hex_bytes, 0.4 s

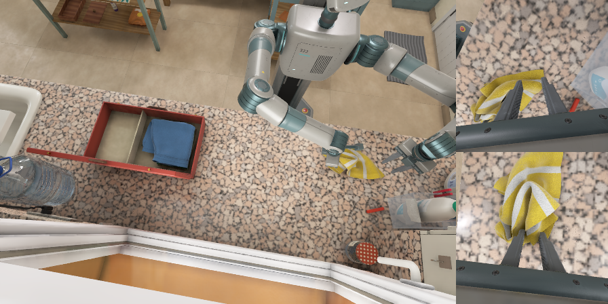R 487 1057 317, 34 94 2, -24 10 -97, 32. L 704 991 271, 0 100 0, 57 0 -82, 41. Base. Camera 1987, 1 95 32, 100 -1 0

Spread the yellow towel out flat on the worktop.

7F68087F5800800800D3B800800800800800800AD8800800800
